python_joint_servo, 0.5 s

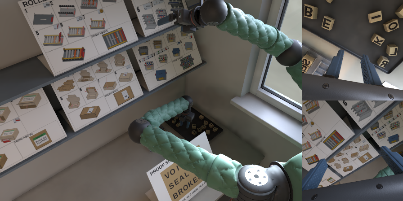R joints 115 -14 -52 80 56 -93 86, 589 440 945, 69 52 -51, 29 -84 -46, 110. L joints 85 46 -107 91 84 -69 5, 827 306 90, 0 1 -100, -66 -75 -1, 36. Torso joints 871. Base. Camera -372 644 1442, 74 -8 -67, -15 -99 -5
right.servo_j([2.003, -0.250, -0.913, 1.397, 0.986, -1.615, 1.498])
right.gripper.move(0.110)
left.servo_j([1.477, 0.808, -1.876, 1.592, 1.474, -1.198, 0.094])
left.gripper.move(0.036)
torso.move(0.871)
base.move(0.000, 0.000, 0.000)

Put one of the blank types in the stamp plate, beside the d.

right.servo_j([2.005, -0.253, -0.913, 1.392, 0.986, -1.614, 1.496])
left.servo_j([1.449, 0.659, -1.876, 1.632, 1.427, -1.196, 0.541])
